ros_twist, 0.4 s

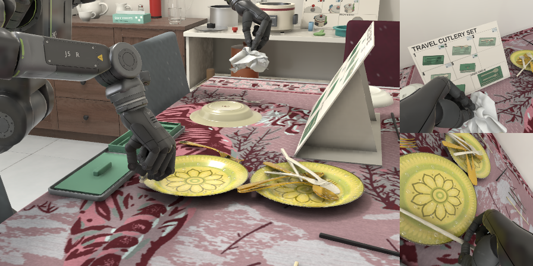R 346 -382 792, -27 -7 -96, 93 -29 -24, 0, tips 18 36 106, 19 53 108, 6 45 63, -10 43 56, -22 42 50. L 579 153 954, -13 -40 -91, -95 31 0, 0, tips 15 -41 125, 24 -50 126, 3 -46 125, -10 -43 56, -22 -42 51. Base. Camera 479 -1302 1197, -3 95 -32, 100 3 -1

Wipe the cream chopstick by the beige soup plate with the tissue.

right_twist: {linear: {x: -0.013, y: -0.027, z: -0.015}, angular: {x: 0.06, y: 0.67, z: -0.10}}
right_gripper: {position: 0.000}
right_thumb: {thumb_x: 0.000, thumb_y: 0.000, thumb_z: 0.000}
right_index: {index_x: 0.000, index_y: 0.000, index_z: 0.000}
right_middle: {middle_x: 0.000, middle_y: 0.000, middle_z: 0.000}
right_ring: {ring_x: 0.000, ring_y: 0.000, ring_z: 0.000}
right_little: {little_x: 0.000, little_y: 0.000, little_z: 0.000}
left_twist: {linear: {x: 0.000, y: 0.000, z: 0.000}, angular: {x: 0.00, y: 0.00, z: 0.00}}
left_gripper: {position: 0.000}
left_thumb: {thumb_x: 0.000, thumb_y: 0.000, thumb_z: 0.000}
left_index: {index_x: 0.000, index_y: 0.000, index_z: 0.000}
left_middle: {middle_x: 0.000, middle_y: 0.000, middle_z: 0.000}
left_ring: {ring_x: 0.000, ring_y: 0.000, ring_z: 0.000}
left_little: {little_x: 0.000, little_y: 0.000, little_z: 0.000}
cmd_vel: {linear: {x: 0.000, y: 0.000}, angular: {z: 0.000}}
